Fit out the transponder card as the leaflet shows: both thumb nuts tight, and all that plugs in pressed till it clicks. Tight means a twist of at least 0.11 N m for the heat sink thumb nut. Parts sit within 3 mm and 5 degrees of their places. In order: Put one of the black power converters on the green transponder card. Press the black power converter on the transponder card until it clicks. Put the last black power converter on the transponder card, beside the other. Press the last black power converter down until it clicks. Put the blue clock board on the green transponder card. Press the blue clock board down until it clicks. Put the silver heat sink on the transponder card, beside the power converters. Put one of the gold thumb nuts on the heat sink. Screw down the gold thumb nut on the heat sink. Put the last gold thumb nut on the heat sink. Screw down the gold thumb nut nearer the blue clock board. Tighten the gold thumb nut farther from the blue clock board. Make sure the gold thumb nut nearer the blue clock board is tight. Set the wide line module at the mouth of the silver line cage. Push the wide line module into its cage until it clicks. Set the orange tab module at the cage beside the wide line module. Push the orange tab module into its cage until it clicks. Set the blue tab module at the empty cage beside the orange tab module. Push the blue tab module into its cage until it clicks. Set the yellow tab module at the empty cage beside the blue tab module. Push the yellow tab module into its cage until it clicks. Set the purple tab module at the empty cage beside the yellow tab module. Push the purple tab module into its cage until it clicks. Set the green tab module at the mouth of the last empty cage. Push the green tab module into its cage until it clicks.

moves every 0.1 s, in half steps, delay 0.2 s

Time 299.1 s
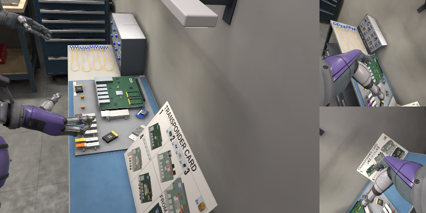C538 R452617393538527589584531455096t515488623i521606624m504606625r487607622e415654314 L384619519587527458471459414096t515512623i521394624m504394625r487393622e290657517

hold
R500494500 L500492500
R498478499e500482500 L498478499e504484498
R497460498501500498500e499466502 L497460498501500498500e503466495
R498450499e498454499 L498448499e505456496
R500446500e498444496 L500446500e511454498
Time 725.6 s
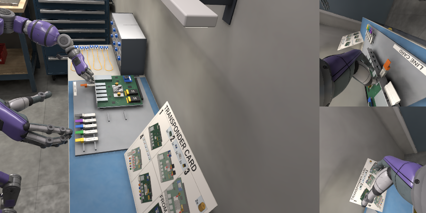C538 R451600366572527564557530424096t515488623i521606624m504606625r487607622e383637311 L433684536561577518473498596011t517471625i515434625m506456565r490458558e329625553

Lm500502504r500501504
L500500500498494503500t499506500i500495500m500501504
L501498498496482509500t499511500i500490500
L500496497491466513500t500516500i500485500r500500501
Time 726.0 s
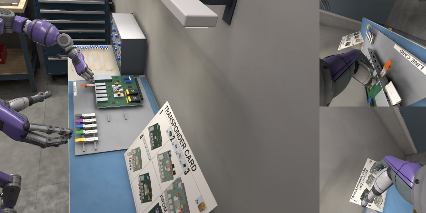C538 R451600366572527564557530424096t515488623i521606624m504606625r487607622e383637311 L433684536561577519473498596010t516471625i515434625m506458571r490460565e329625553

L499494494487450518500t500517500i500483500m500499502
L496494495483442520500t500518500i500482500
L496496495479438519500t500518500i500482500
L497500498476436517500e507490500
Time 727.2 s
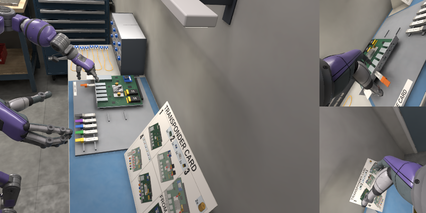C538 R451600366572527564557530424096t515488623i521606624m504606625r487607622e383637311 L428684534509599514401508508061t515505625i515401626m506457574r490460566e330623553

L496508499485466494500
L498516499490478497500
L500526500496490499500e506496502
L500528500e507498500
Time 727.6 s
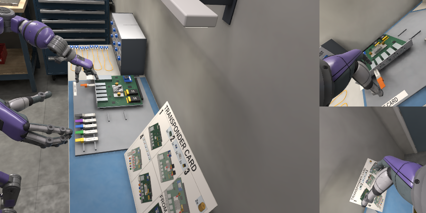C538 R451600366572527564557530424096t515488623i521606624m504606625r487607622e383637311 L427686534510599503403511478061t515505625i515401626m506457574r490460566e330624553

L500518500
L498514499
L500506500
hold
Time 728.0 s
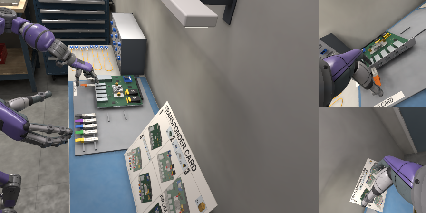C538 R451599366572527564557530424096t515488623i521606624m504606625r487607622e383637311 L427691534510599503404510475061t515505625i515401626m506457574r490460566e331625553

hold
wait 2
L503500500501502496500t500496500i500505500
L504500501502502494500t500490500i500511500
L504500501501500496500t500490500i500511500
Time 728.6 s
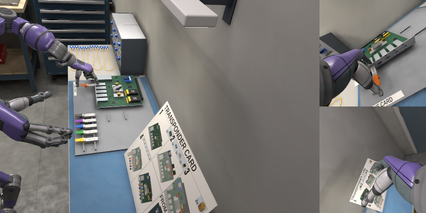C538 R451600366572527564557530424096t515488623i521606624m504606625r487607622e383637311 L428691534511599503404512476059t515504625i515403626m506457574r490460566e331625553

L504500501500500497500t500491499i500510499
Lt500488501i500511501m500500499r500500499
Lt502464497i503533496m500500497r500500497
L502500501t504441486i506553484
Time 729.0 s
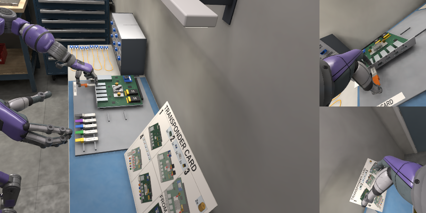C538 R451600366572527564557530424096t515488623i521606624m504606625r487607622e383637311 L428691534514599503404514476047t515497624i515413625m506457574r490460566e330625553

Lt505436479i507559476m500500497r500500497
Lt506439475i508560471m500500497r500500497
Lt506440474i508561470m500500497
Lt505446478i507560475m500500497r500500497
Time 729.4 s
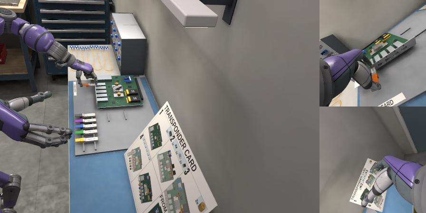C538 R451600366572526564557530424096t515488623i521606624m504606625r487607622e383637311 L428691534514599503404515476037t515487625i515414625m506457570r490460562e330625553

Lt500507500i500506502m500500506r500500505
Lt500510500i500509503m500500506
Lt500510499i500510502
Lt500488499
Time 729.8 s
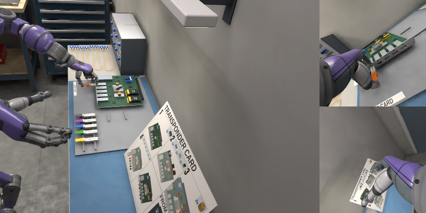C538 R451600367572527564557530424096t515488623i521606624m504606625r487607622e383636311 L429691535515599503404515476040t515490625i515413625m507457573r490460564e330625553

L500500500t502463493i502525497m500500498r500500498
L503500502500500503500t505443480i505547486m500500497r500500497
L505498503t508432465i508562472m500500497r500500497
Lt508434465i508562471m500500497r500500497
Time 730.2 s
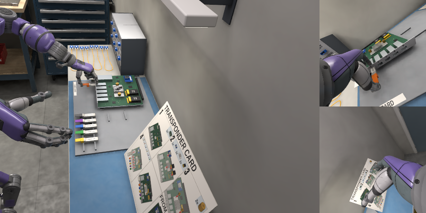C538 R451600366572526564557530424096t515488623i521606624m504606625r487607622e383637311 L429691535514599503404514476038t515488624i515414626m507457572r490460564e331625553

Lt508436466m500500497r500500497
Lt509441468i509567472m500500497r500500497
Lt507451477i507563481m500500497r500499497
Lt500510502i500520504m500500506r500500506
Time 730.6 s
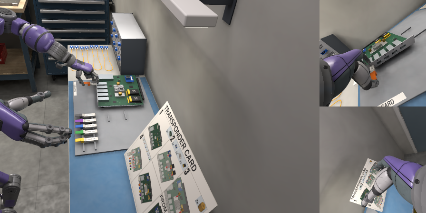C538 R451599366572526564557530424096t515488623i521606624m504606625r487607622e383637311 L428691535515599504404515476029t515475622i515405621m507457568r490460560e330625553

Lt501515503i501525505r500501506
Lt500514502i501527504r500500506
Li501524500
Lt500498500i501523499
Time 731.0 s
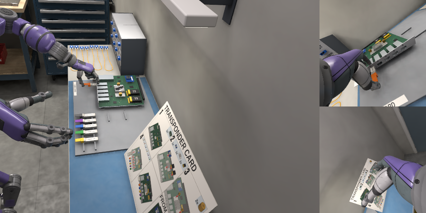C538 R452600367572527564557530424096t515488623i521606624m504606625r487607622e383637311 L430691535514599503404515477041t515491625i514414626m507457574r490460565e331625553

Lt500495500i502523498
Lt500493500i502523497
Lt500490500i503523496
Lt500488499i503524495
